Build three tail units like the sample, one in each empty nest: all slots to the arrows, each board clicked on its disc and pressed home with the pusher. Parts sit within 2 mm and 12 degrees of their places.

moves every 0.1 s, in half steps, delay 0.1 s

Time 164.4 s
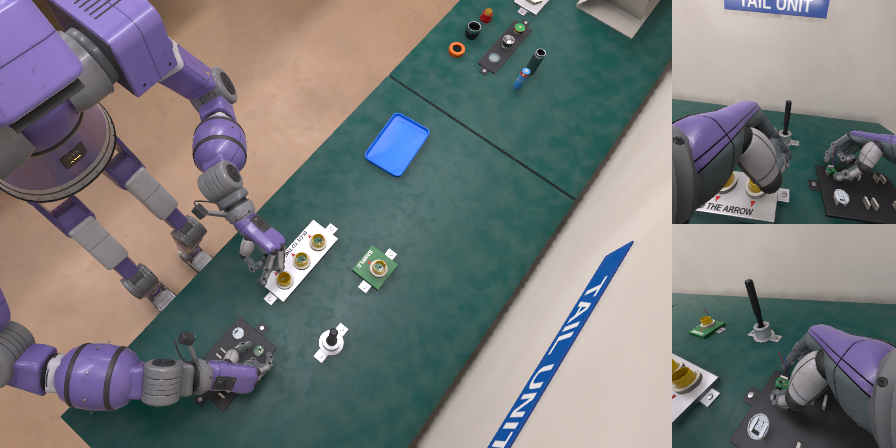C568 R469772283530576557588500453017t515525624i515570625m506544574r490540566e359729276 L473751317498571429407525527000t521456581i518452625m506457575r490460566e437744430

Rt500501500i499500500m500499500r500500501
Rt500504499i500496499m500500499r500500499
Rt500502501i500498501m500500501r500500501
Rt500503501
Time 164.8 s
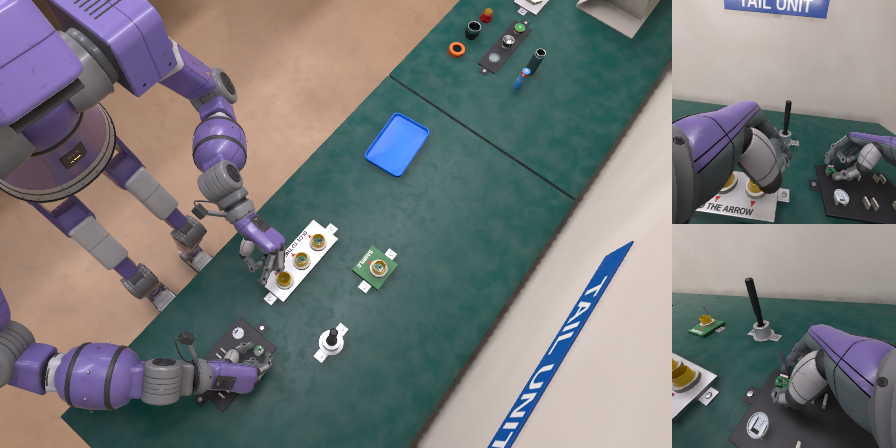C568 R469772283530577557588500453012t515528624i515567625m506543573r490540565e359729276 L473751317498571429407525527000t521456581i518452625m506457575r490460566e437744430

Rt500502501i500497501
Rt500505500i500495500
Rt500506500i500494500
Rt500504500
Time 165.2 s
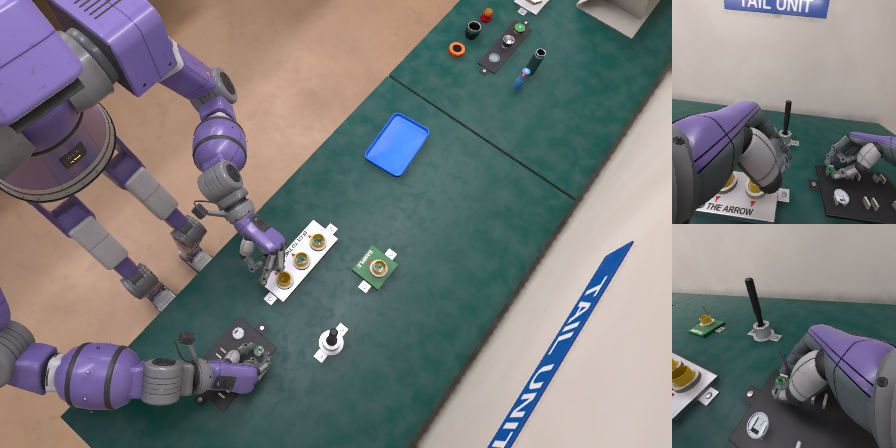C568 R470772283530577557588500453007t515531625i515564626m506544574r490540566e359729276 L473751317498571429407525527000t521456581i518452625m506457575r490460566e437744430

Rt500505498i501494498
Rt501508497i502491497m500500497r500500497
hold
Rt501510497i501491497m500500497r500500497
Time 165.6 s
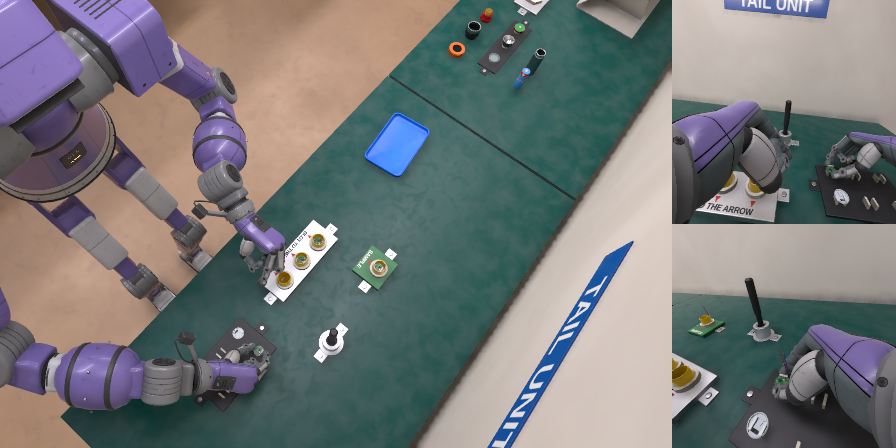C568 R469772283530577557588500453006t515532624i516562626m506544572r490540563e359729276 L473751317498571429407525527000t521456581i518452625m506457575r490460566e437744430

Rm500500497r500500497
Rm500500497
Rm500500497r500500497
R496488501500502500500
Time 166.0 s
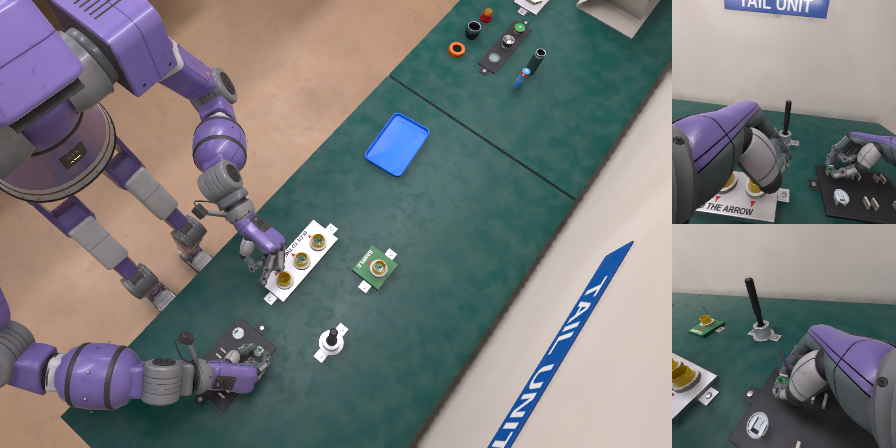C568 R469772283530577557588500453006t515532624i515562625m507544568r490540560e359729276 L473751317498571429407525527000t521456581i518452625m506457575r490460566e437744430

R490470507m500500497r500501497
R470470523500506500500
R448486544500512503500
R443500548500512503500m500501498r500501499
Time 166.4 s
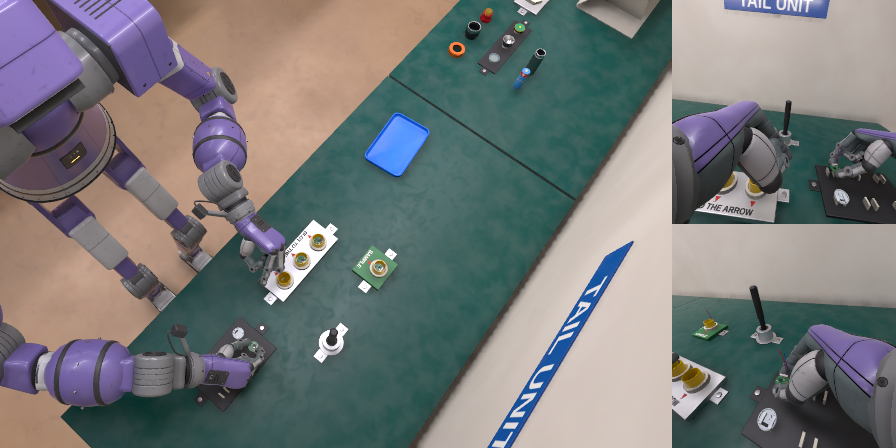C568 R462767288533577554585500448006t515532624i515562625m507544566r490541557e352729275 L473751317498571429407525528000t521456581i518452625m506457575r490460566e437744430

R459504535500508500500
R478508518500504500500
R491504505
hold
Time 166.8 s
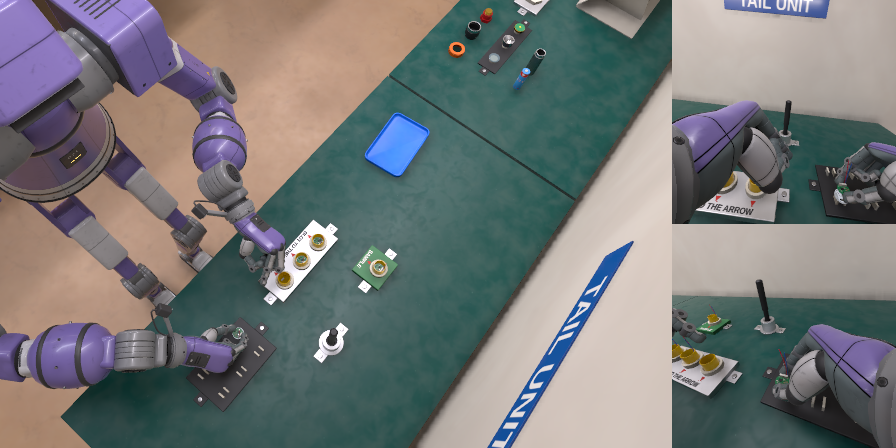C568 R458768292535577553584500445006t515532624i515562625m507545564r490542557e345731278 L473751317498571429407525528000t521456581i518452625m506457575r490460566e437744430

hold
hold
R501504501
R501506504
hold
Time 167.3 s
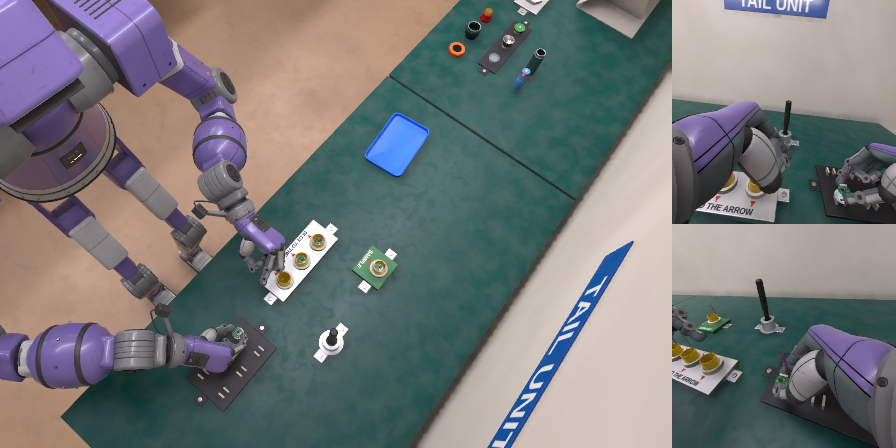C568 R458769292534577553584500445006t515532624i515562625m507545564r490542557e345731278 L473751317498571429407525527000t521456581i518452625m506457575r490460566e437744430

hold
R500502500
hold
hold
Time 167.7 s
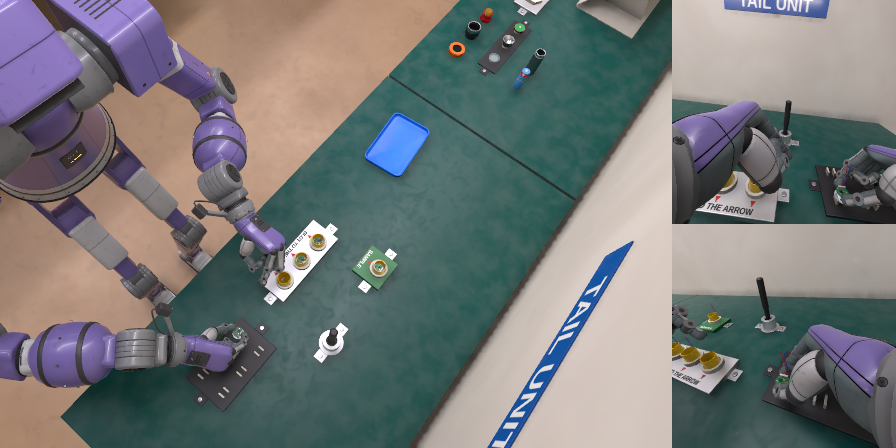C568 R458769292534577553584500446006t515532624i515562625m507545564r490542557e345732278 L473751317498571429407525527000t521456581i518452625m506457575r490460566e437744430

hold
R499502499
R499504499
R499506499
R500506500
R500506500
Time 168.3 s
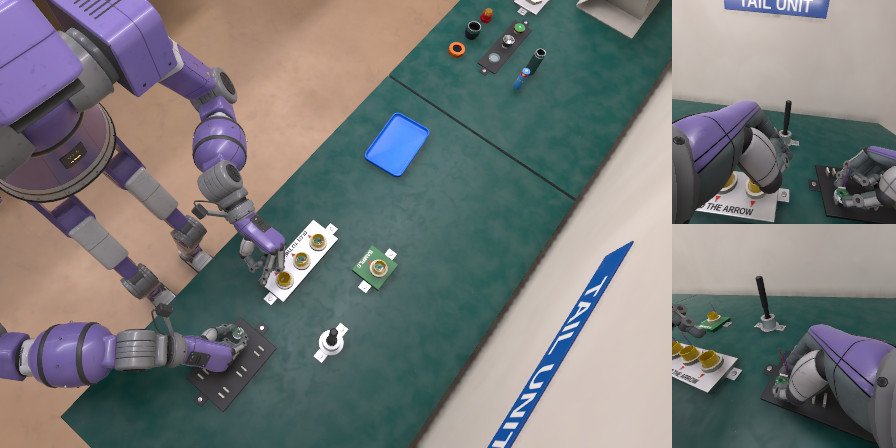C568 R458770292534577553584500446006t515532624i515562625m507545564r490542557e345732278 L473751317498571429407525527000t521456581i518452625m506457575r490460566e437744430

R500506500 L497502497
L489506483503500497500
L478514465507500496500
L469522447510500493500
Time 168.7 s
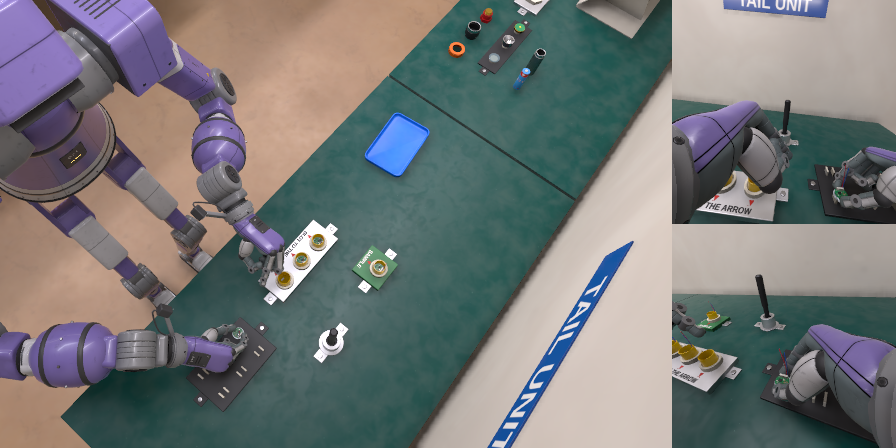C568 R458770292535577553584500445006t516532624i515562625m507545564r490542557e345732279 L471752314499572431408526528000t521456581i518452625m506457575r490460566e435746425

L460528434513500493500
L460528436513500493500e475518430
L465528445510500493500e481510441
L477530461507500496500
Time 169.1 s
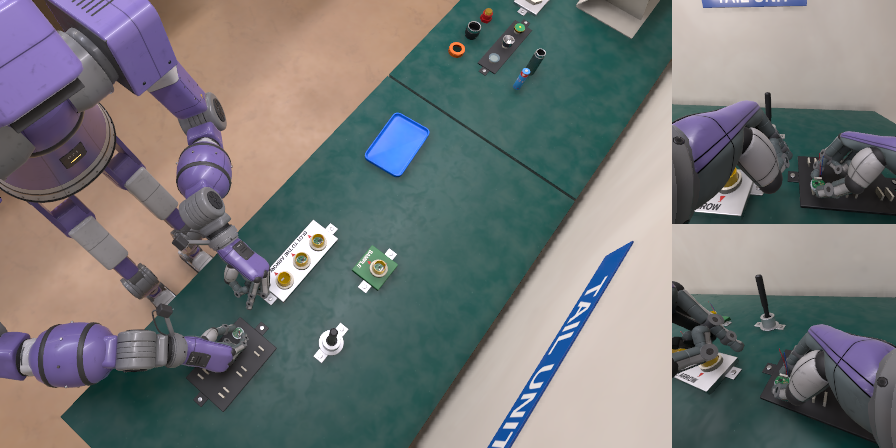C568 R458770292535577553584500446006t516532624i515562625m507545564r490542557e345732279 L463758301503578437409528530000t521456581i518452625m506457575r490460566e430750411

L482534473
L488532481500500500500
L492526486e500500494
L496516493e507498499
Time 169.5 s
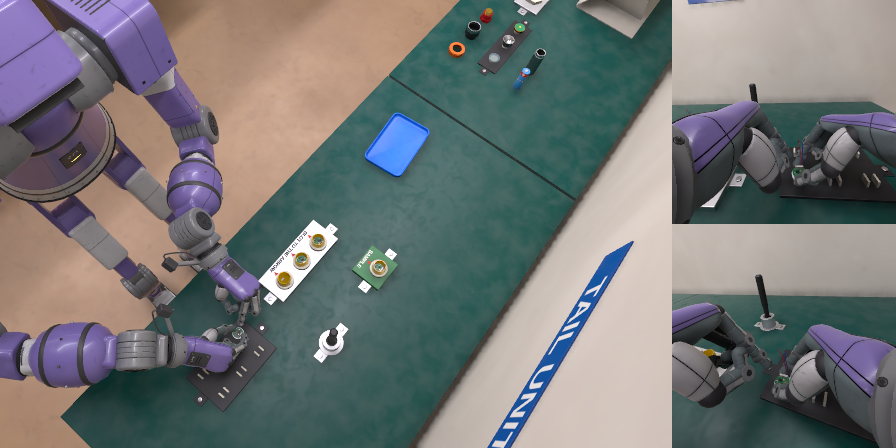C568 R458771292535577553584500446006t516532624i515562625m507545564r490542557e345732279 L460764297504579438409528531000t521456581i518452625m506457575r490460566e428751408

Le507498502
hold
hold
hold
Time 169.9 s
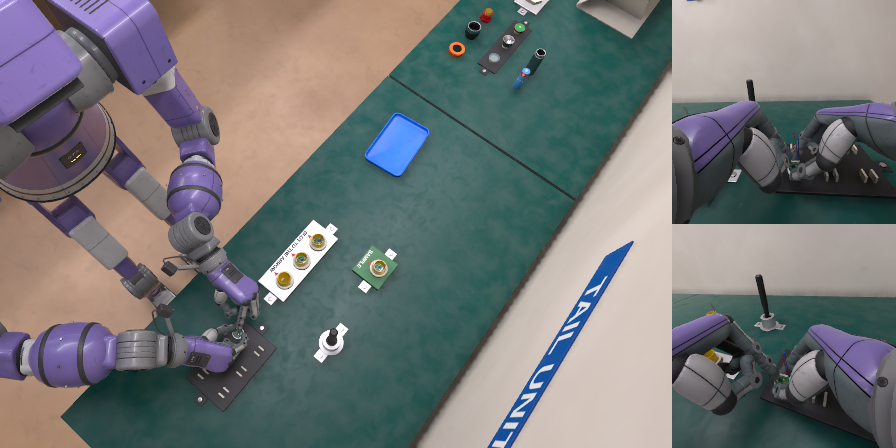C568 R458771292535577553584500445006t516532624i515562625m507545564r490542557e345732279 L460765296504579438409528531000t521456581i518452625m506457575r490460566e428750408

hold
L490504493e507500496
L482510487e513498491
L483516488e509498492
L492514494
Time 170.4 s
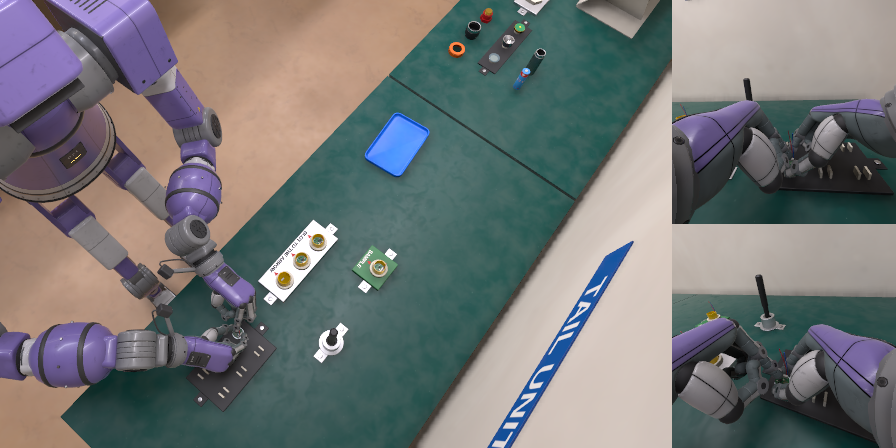C568 R458770292535577553584500445006t516532624i515562625m507545564r490542557e345732279 L458767294504579438409528531000t521456581i518452625m506457575r490460566e430750407

L497508497
L499504499
hold
hold
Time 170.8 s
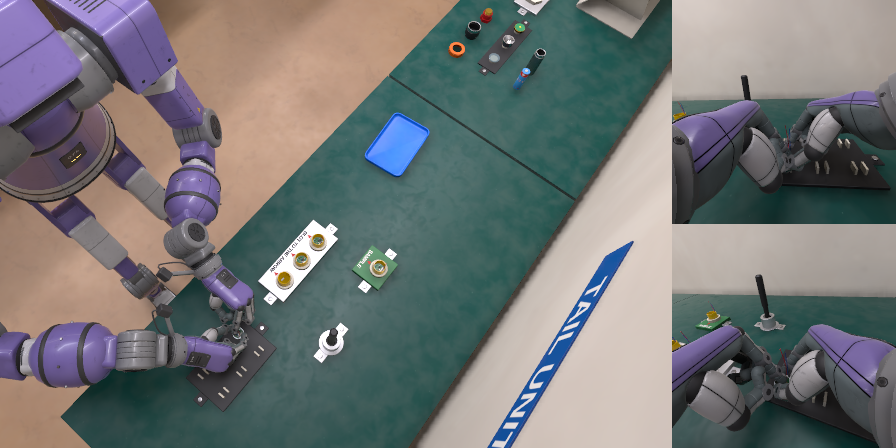C568 R458771292535577553584500446006t516532624i515562625m507545564r490542557e345732279 L457768294504579438409528531000t521456581i518452625m506457575r490460566e430750406

L500504500
L500510500i499500500
L500514500
L500518500i499499500
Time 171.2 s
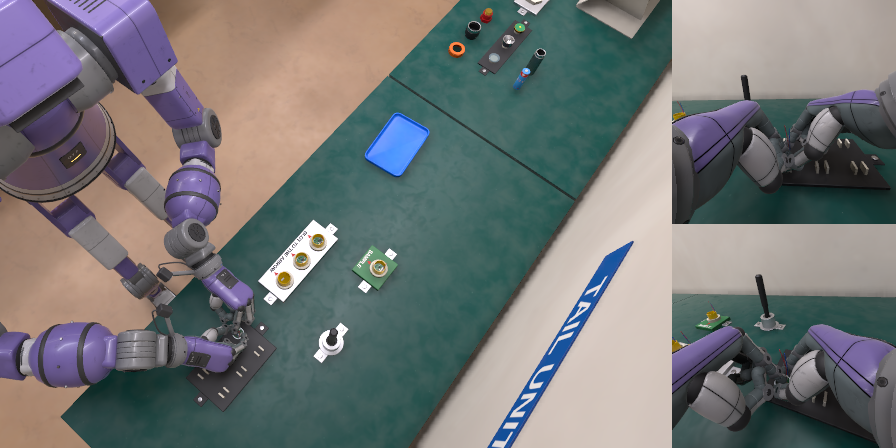C568 R458771292535577553584500445006t516532624i515563625m507545564r490542557e345732279 L457769294504578437409529531000t521456581i517453624m506457575r490460566e429750407

L501520501
L501522501
Li499498501
L500522503i499499500
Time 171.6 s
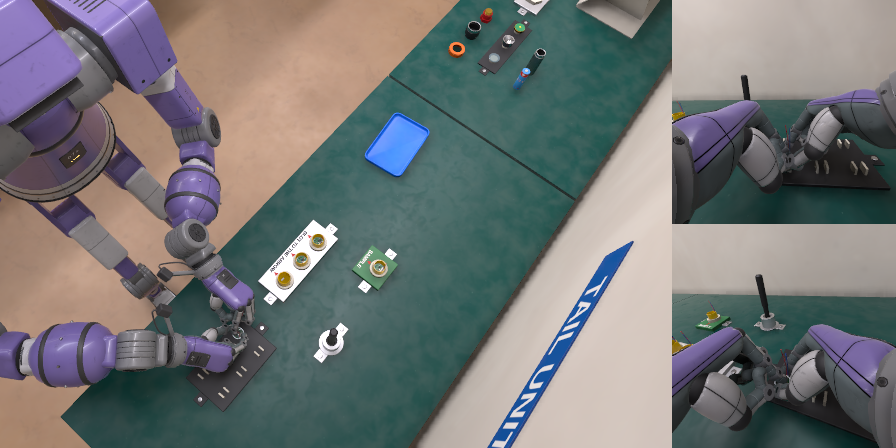C568 R458771292535577553584500445006t516533624i515563625m507545564r490542557e345732279 L457769294504577437409529530000t521456581i517453624m506457575r490460566e429750407

Rt499508498m500500499r500501500 L499522501i499497501
L500524500
hold
hold
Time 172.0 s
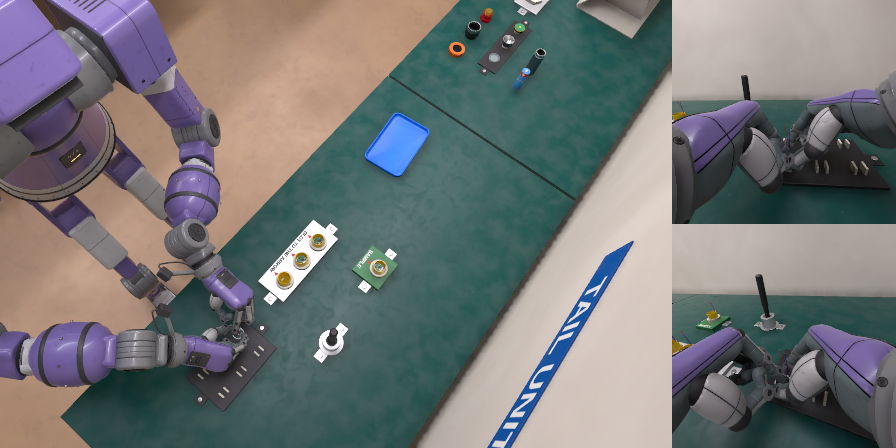C568 R458771292535577553584500445006t515533624i515563625m507545563r490543557e345732279 L457769294504577437409530530000t521456581i517452624m506457575r490460566e429750407

L507500507
L515476519
L536446538504498504500
R500498500 L548428554503498509500i500501500e553482536
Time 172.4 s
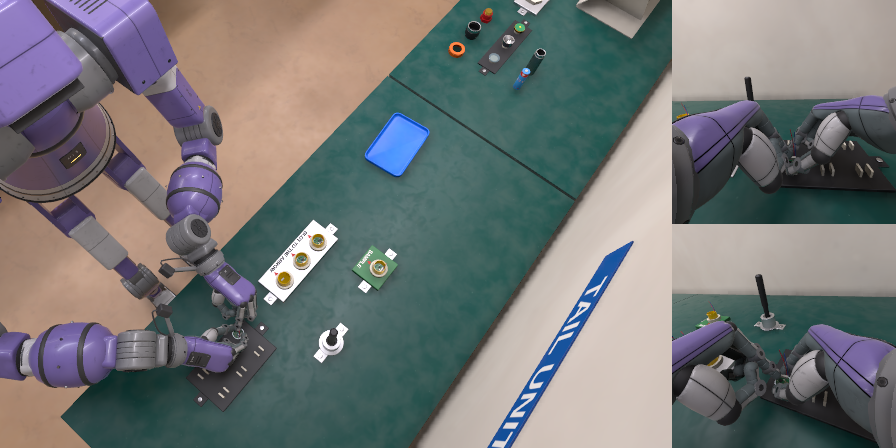C568 R458771292534577553584500446006t515533624i515563625m507545563r490543557e345732279 L462762300503579439408526530000t521456581i517451625m506457575r490460566e432750409

R507480507499502501500 L557432567502498511500e564474547
R518460519497502503500 L564442574504498513500e562468557
R538450544494502503500t501506499i501492499m500500501 L567450583502498514500e559462568
R554458567491502505500t501505499i501494499m500499502r500499501 L564460586502498514500e553458574
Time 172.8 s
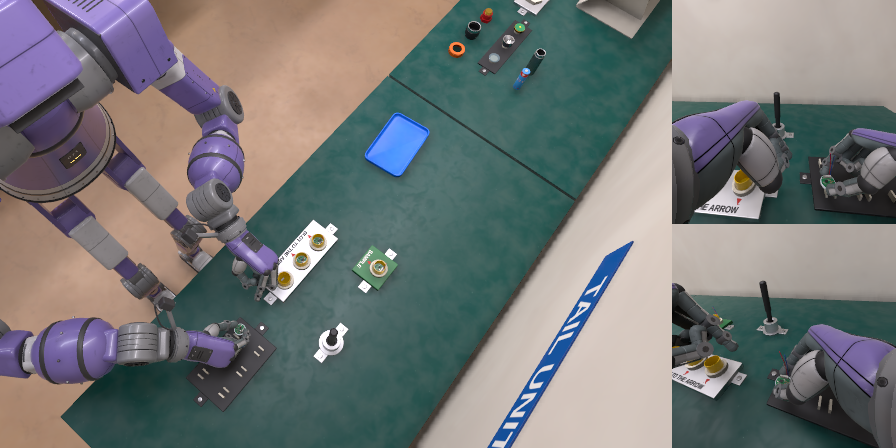C568 R461764296534579551583500445007t514532624i515563626m507545563r490543557e349733280 L473751313497580440406519529000t521456581i517452625m506457575r490460566e445743421

R565476581491502508500m500499503r500499502 L562472593502496514500e545450586
R571492587491502508500m500499503r500499503 L561478597502496514500
R569502589491502505500 L560486600502498514500
R565504581491504505500 L558490600504498513500
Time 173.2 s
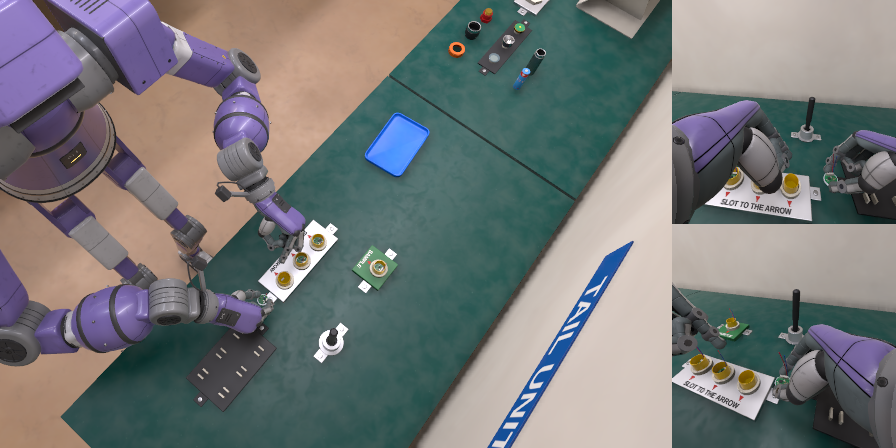C568 R475762314531583546582501443006t514532625i515562626m507544567r490542560e368738290 L485746333490580441404509527000t521456581i517452625m506457575r490460566e452731440

R546510558 L555492597504496513500
R529514536497502503500 L552494594501496513500
R511514515 L542496571501498510500
L528496548501500507500e507440540
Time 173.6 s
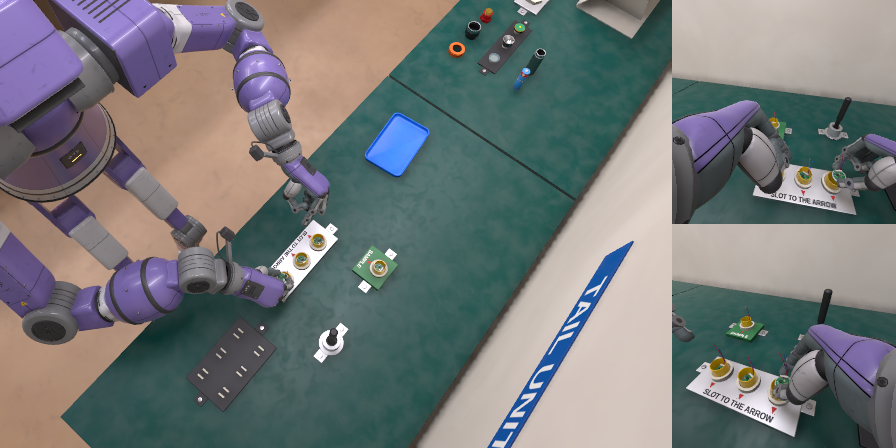C568 R482764322529585543581501442006t514532625i515562626m507543567r490542560e376740297 L495744352485580442403500525000t521456581i517452625m506457575r490460566e454715458

L513498523e505466520
Rt502506498m500500501 L504500507e503488506
hold
hold
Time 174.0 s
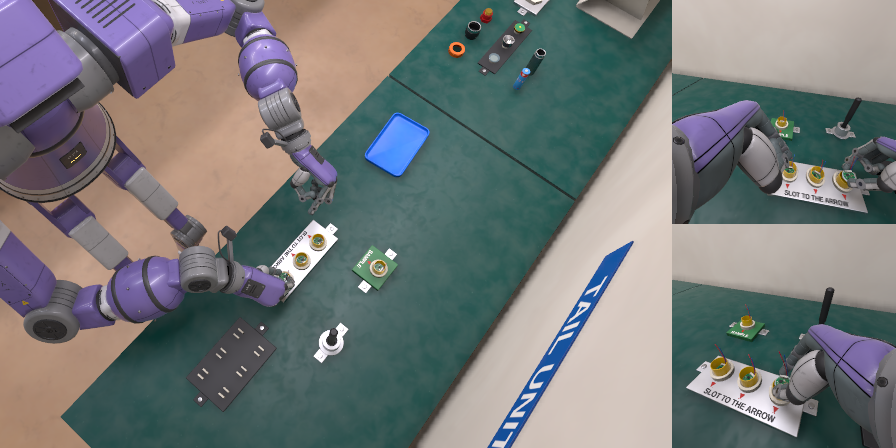C568 R482764322529585543581501442006t515532624i515563626m507543567r490542560e376740297 L497744355483580442403499526000t521456581i517452625m506457575r490460566e455710460

hold
L500502500
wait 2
R500502500
R501504501
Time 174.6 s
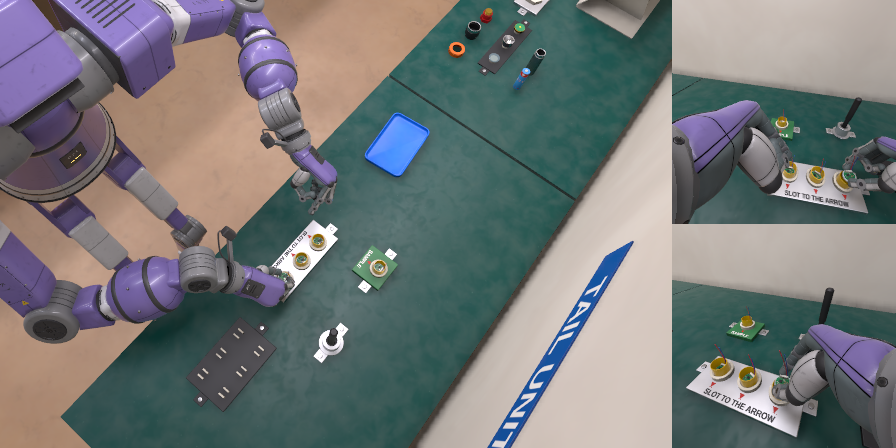C568 R482764322529585543581501442006t515532624i515563626m507543568r490542560e376740297 L497744355483580442403499526000t521456581i517452625m506457575r490460566e455710460

R501506501
hold
R499504501
R500502503
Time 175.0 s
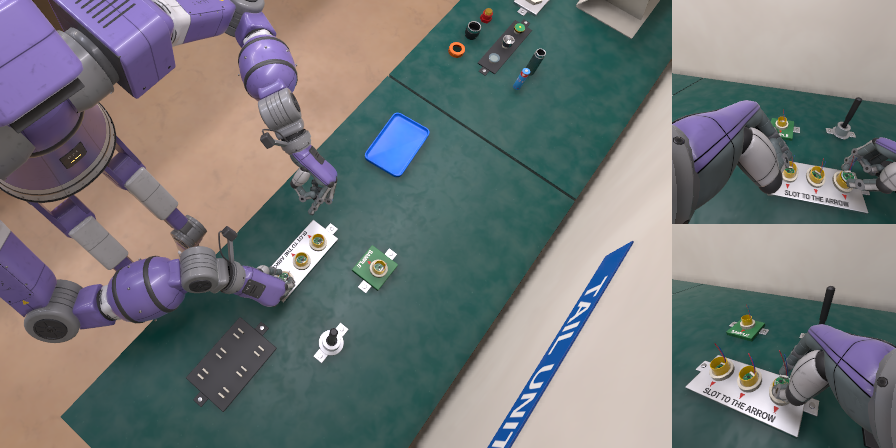C568 R482765323529585543581501442006t515532624i515563626m507543568r490542560e376740297 L497744355483580442403499526000t521456581i517452625m506457575r490460566e455710460

R501502501
R503502503
R501502501
R500502500
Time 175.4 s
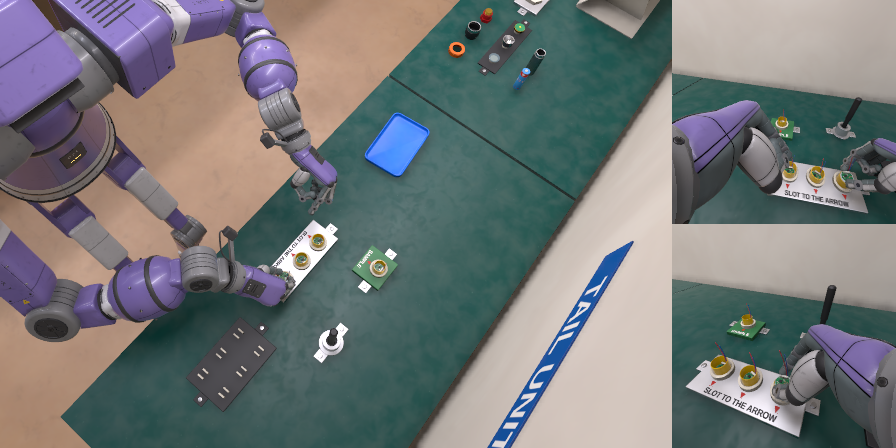C568 R482765323529585543581501442006t515532624i515563626m507543568r490542560e376740298 L497744355483580442403499526000t521456581i517452625m506457575r490460566e455710460

R497504497506502495500
R497506497512504489500
R496504496516504485500e470510498
R496504496518504484500
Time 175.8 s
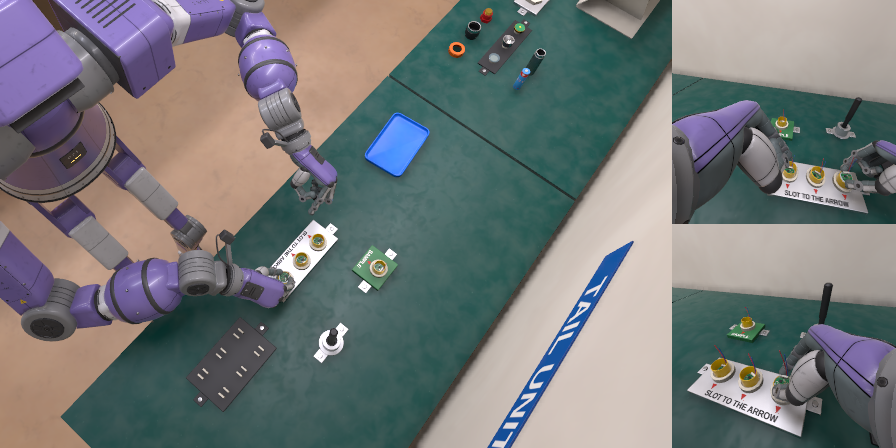C568 R482766323537579549580500440006t515532624i516562626m507543568r490542560e372742298 L497744355483580442403499526000t521456581i517452625m506457575r490460566e455710460

R497504497512504489500
hold
hold
hold
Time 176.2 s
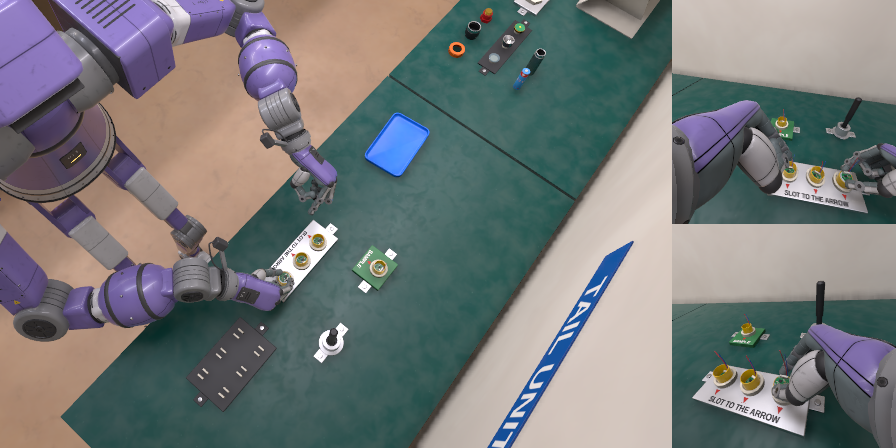C568 R482766322540576552579499439006t516532624i516563626m507543568r490542560e370743298 L497744355483580442403499526000t521456581i517452625m506457575r490460566e455710460

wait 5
R499502501t500503499i500497499
Rt500499500i500499500
R500502500i500501500
Rt500498500i500502500
Rt500498500i500503500
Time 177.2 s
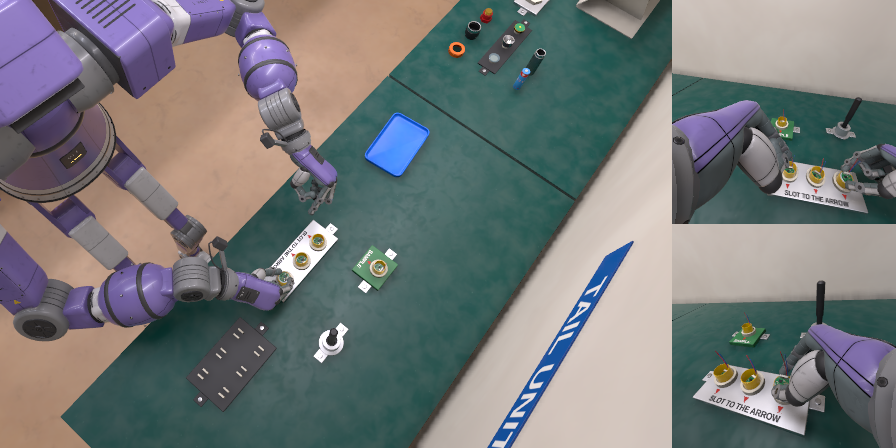C568 R482766322540576552579499439008t516530624i516564626m507543568r490542560e370743298 L497744355483580442403499526000t521456581i517452625m506457575r490460566e455710460

Rt500497500i500503500
Rt499492500i499509500m500500502r500499502
Rt499491500i499508499r500499504
Rt499494500i499504499m500500502r500499505
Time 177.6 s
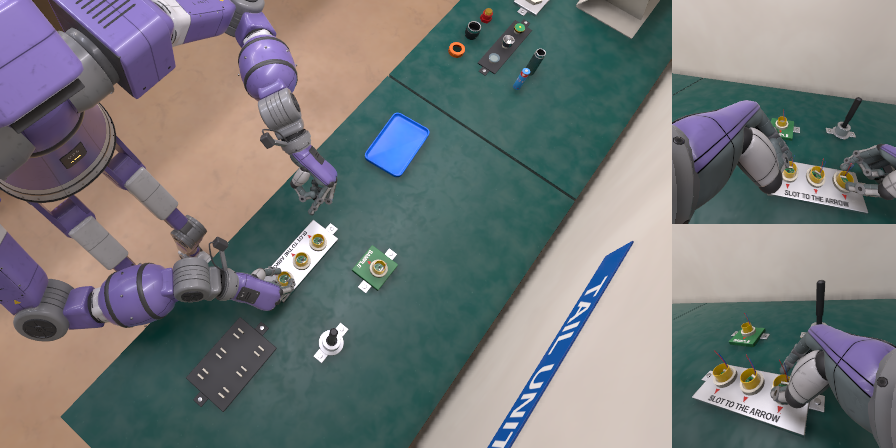C568 R482766322540576552579500439019t515523624i515571626m507543569r490541562e370743298 L497744355483580442403499526000t521456581i517452625m506457575r490460566e455710460

Rt500499500m499500505
Ri500498500
Rm500500502r500500501
R499486499499502501500t500501500m500500501
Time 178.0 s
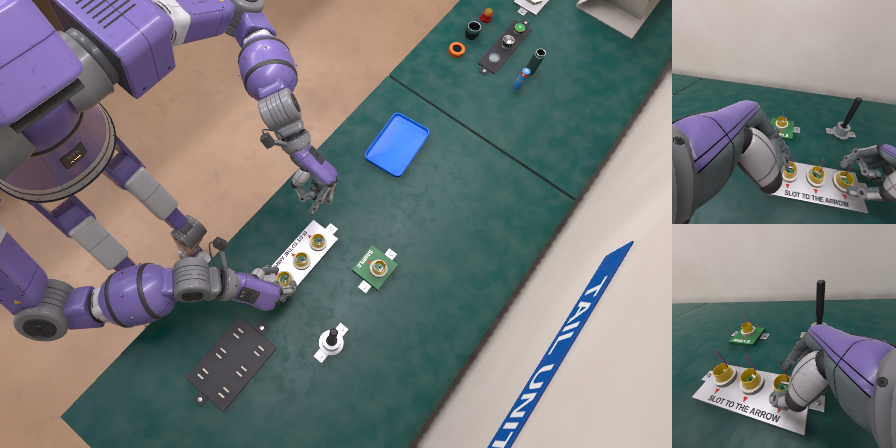C568 R482766322540576552579500439020t515522624i515572625m506543573r490540565e370743298 L497744355483580442403499526000t521456581i517452625m506457575r490460566e455710460

R496462496494508505500
R499442499484518515500
R504428507472532529500
R521436522465542538500e620468549
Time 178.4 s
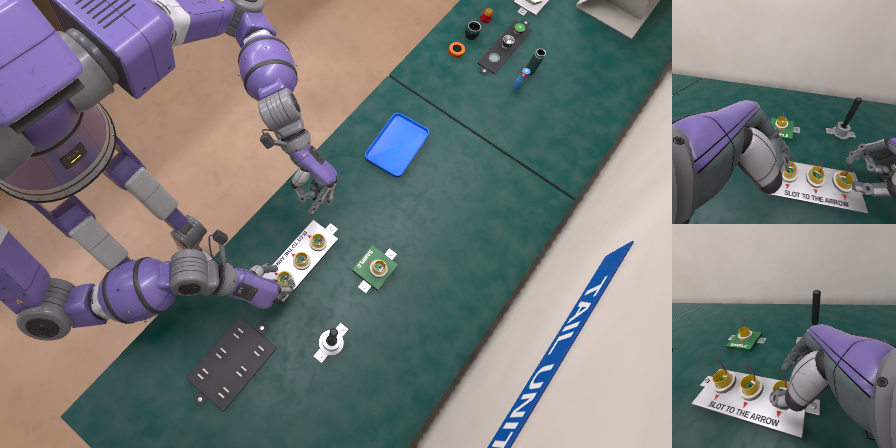C568 R482756322537585538571501430019t515523624i515571625m506543574r490540566e377742301 L497744355483580442403499526000t521456581i517452625m506457575r490460566e455710460

R541460544465546544500e649442560
R548490551470538539500e637428555
R542510545479528530500e602434544
R527528526488516517500e557456523
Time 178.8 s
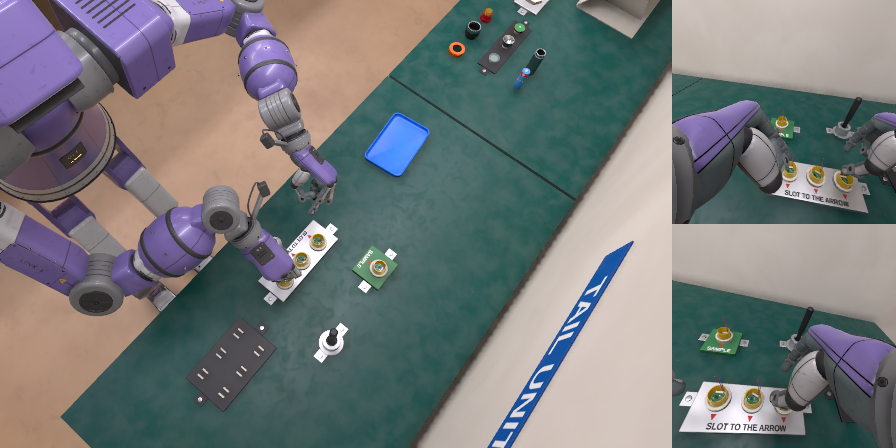C568 R488753329522597513551500414019t515523624i515571625m506543574r490540566e403729312 L497744355483580442403499526000t521456581i517452625m506457575r490460566e455710460

R515538513496508507500e525478504
R506532503e506490492
R503516500
hold
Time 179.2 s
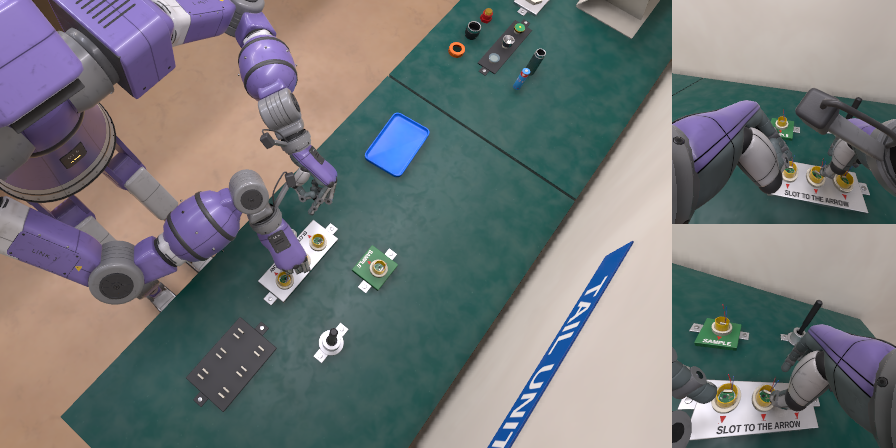C568 R491759331517598509546500411019t515523624i515571625m506543574r490540566e406726313 L497744355483580442403499526000t521456581i517452625m506457575r490460566e455710460

hold
hold
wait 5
R501506499t500505500i500496500
R503514500e502496493
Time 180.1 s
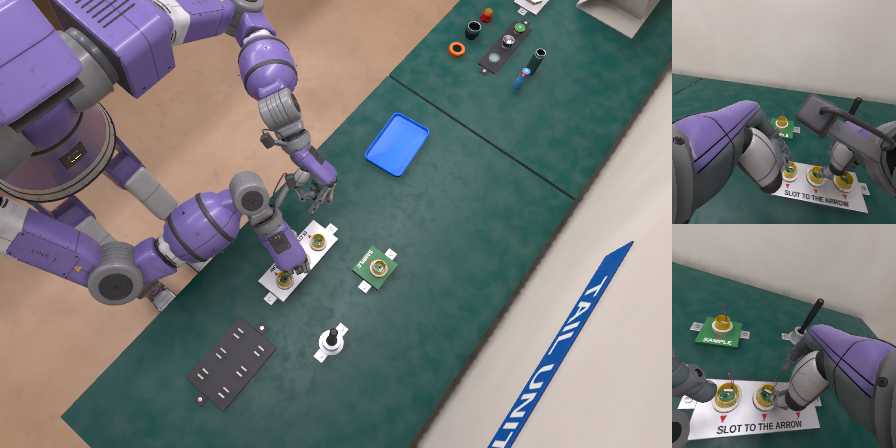C568 R491759331517598509546500411019t515523624i515571625m506543574r490540566e406726313 L497744355483580442403499526000t521456581i517452625m506457575r490460566e455710460

R503518500i500496500e505492490
R503514500t500504500i500496500e503492492
R501508501t500501500i500498500e502496496
Rt500504499i500496499m500501500r500500499
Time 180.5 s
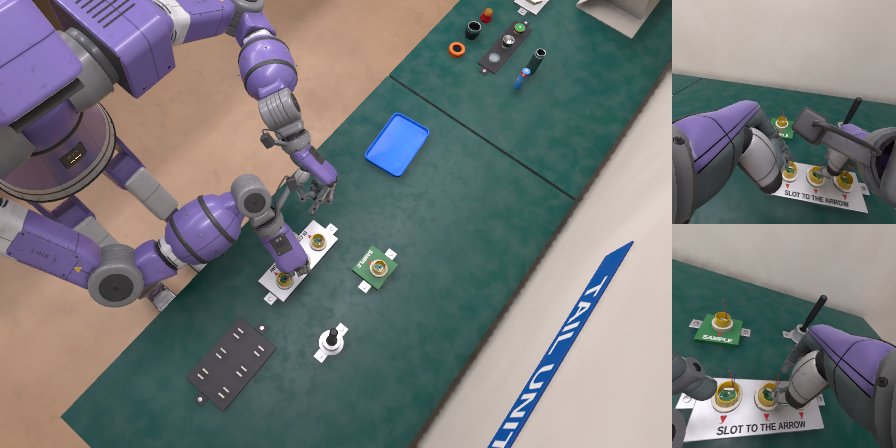C568 R492762331517598509546500411011t515529624i515566625m506543574r490540566e407725311 L497744355483580442403499526000t521456581i517452625m506457575r490460566e455710460

Rt500501500i500498500m500501501r500500501
Rt500502500i500498500r500499500
Rt500500501i500500501r500500501
Rt499504500i500496500
Ri500495500
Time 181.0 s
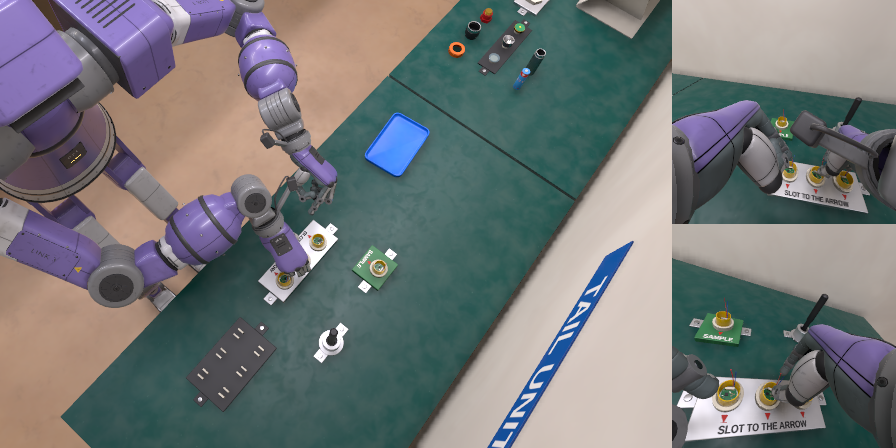C568 R492762331517598509546500411006t515532624i515562626m506544574r490540566e407725311 L497744355483580442403499526000t521456581i517452625m506457575r490460566e455710460

Rt500505500i501494500
Rt500504500i500495500
Rt500504500i500495500
Rt500505500i500494500
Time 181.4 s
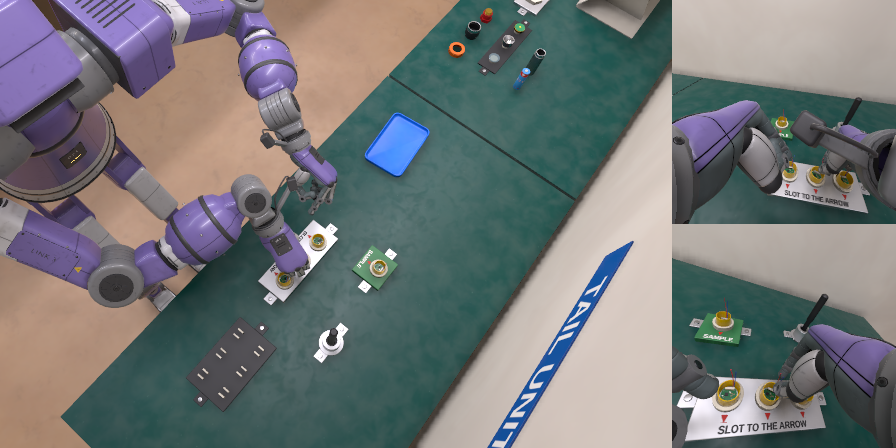C568 R492762331517598509546500411000t515537624i516556626m506544575r490540566e407725311 L497744355483580442403499526000t521456581i517452625m506457575r490460566e455710460

Rt500504500i501494500
Rt500505500
Rt500502499i500496499
Rt501505498i501494498m500500498r500500498
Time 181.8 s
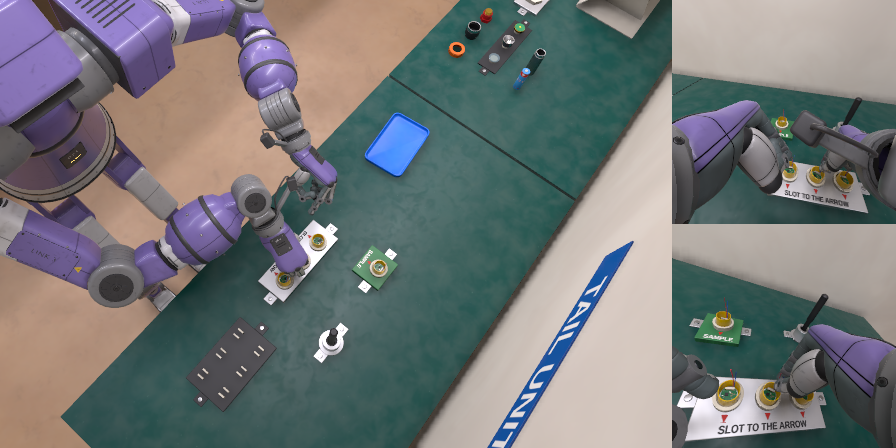C568 R492762332517598509546500411000t515540625i516553626m506544575r490540566e407725311 L497744355483580442403499526000t521456581i517452625m506457575r490460566e455710460

Rm500500497r500500497
Rt501507498i501493498m500500497
Rm500500497r500500497
R500500500497498500500m500500497r500500497
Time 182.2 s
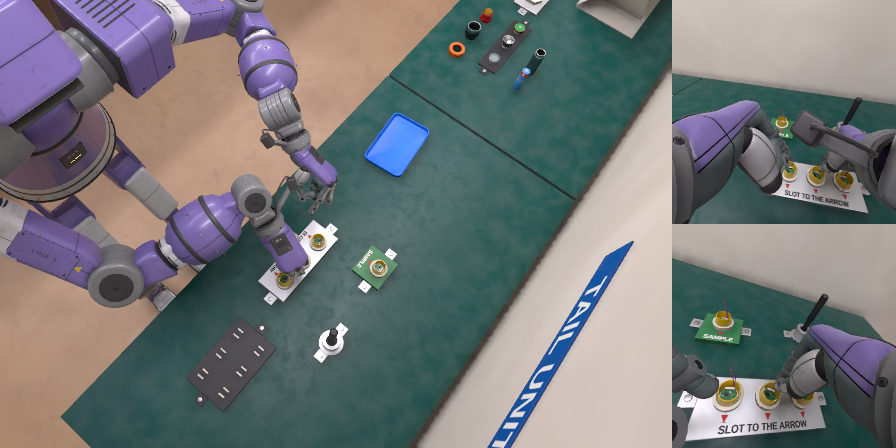C568 R492762332517598509546500411000t515540624i517552626m506544571r490540563e407725311 L497744355483580442403499526000t521456581i517452625m506457575r490460566e455710460

R501500499497494500500m500500497r500500497
R503500500500490500500m500500497r500501498e499492482
R503500500500484500500t501507498r500501498e501486469
R503500500500480500500e501480463
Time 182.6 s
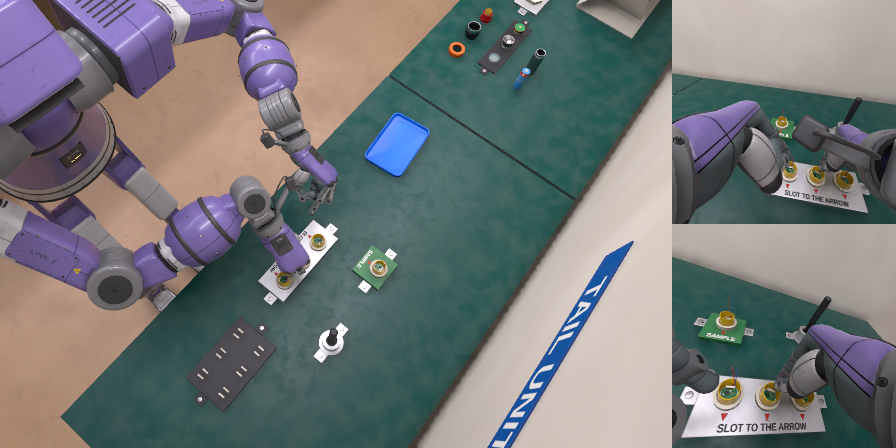C568 R492762332517598509553499415000t515540624i517551626m506544567r490541560e407723308 L497744355483580442403499526000t521456581i517452625m506457575r490460566e455710460

R501500499500476500500e501478460
R503500500501476501500e501474460
R503502500501478501500e504474463
R503500500500480500500e502472468
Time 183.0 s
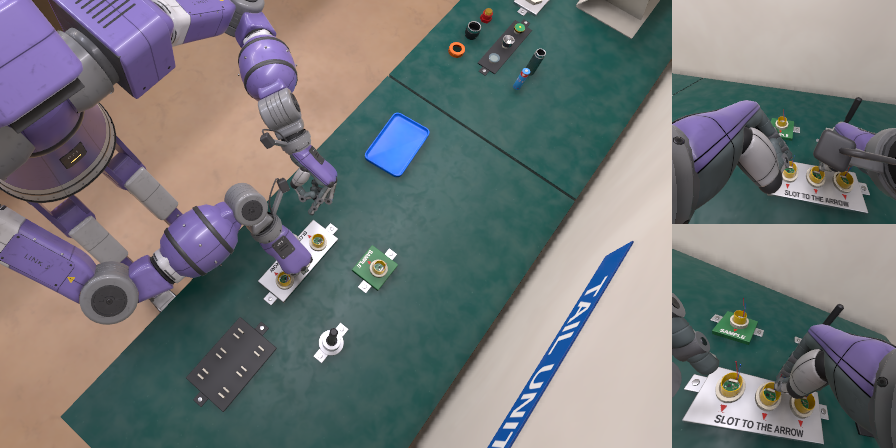C568 R493762332515598512566499425000t515540624i517551626m506544567r490541559e408718300 L497744355483580442403499526000t521456581i517452625m506457575r490460566e455710460

R503500500500482500500
R501500499500488500500e502482482
hold
R500498500
